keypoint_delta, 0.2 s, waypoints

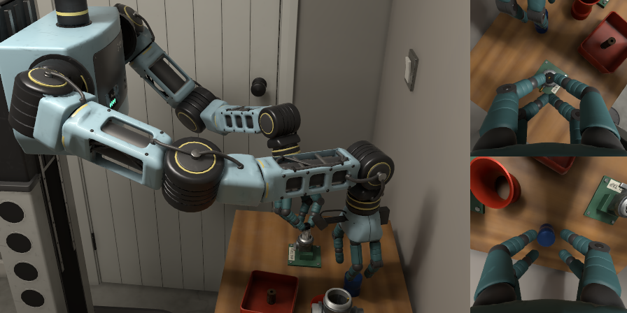R 228 655 766, 0 100 0, -21 0 98, 33, tips 18 -24 131, 19 25 131, -19 25 131, -19 -24 131. L 140 643 886, 22 89 -40, -88 0 -48, 8, tips 19 13 130, 19 -11 129, -19 -5 130, -19 5 130. Base. Camera 720, 0 48 88, 100 0 0

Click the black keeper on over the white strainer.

R500500500499500505501500496t500500500i500500500m500500500r500500500 L500502500507499504493499497t500472484i500538471m500536468r500464468 B500500500
